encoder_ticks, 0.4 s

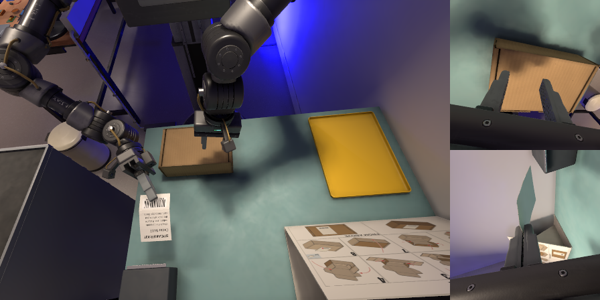R joints 75 24 -122 89 40 -33 -8, 698 -52 1006, 85 51 -11, -13 0 -99, 0. L joints 108 15 -127 94 -45 17 -8, 555 102 997, 0 -21 -98, 1 -98 21, 44. Torso joints 801. Base. Camera 871 170 1522, -49 -6 -87, 3 100 -9
2897,2325,661,3057,2499,1668,1956,0,3282,2220,606,3123,1537,2245,1957,44,801,0,0,2048

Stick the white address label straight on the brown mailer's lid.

2799,2319,649,3271,2767,1571,1609,0,3281,2220,606,3124,1537,2244,1958,44,802,0,0,2048
